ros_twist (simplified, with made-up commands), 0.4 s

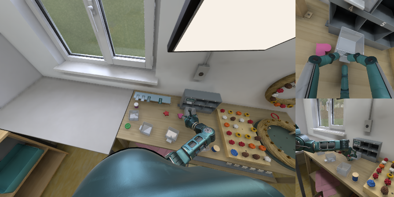R 352 -463 34, 55 -45 -70, -68 -73 -6, 29, tips 0 -25 152, 14 8 149, -23 13 152. Base. Camera 99 -25 765, 59 -21 -78, -33 -94 0

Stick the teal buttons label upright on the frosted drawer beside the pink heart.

twist: {linear: {x: -0.003, y: 0.000, z: 0.000}, angular: {x: 0.01, y: 0.00, z: 0.02}}
gripper: {position: 0.050}
thumb: {thumb_x: 0.000, thumb_y: 0.008, thumb_z: 0.000}
index: {index_x: 0.018, index_y: 0.011, index_z: 0.003}
middle: {middle_x: 0.000, middle_y: 0.000, middle_z: 0.000}
cmd_vel: {linear: {x: 0.000, y: 0.000}, angular: {z: 0.000}}
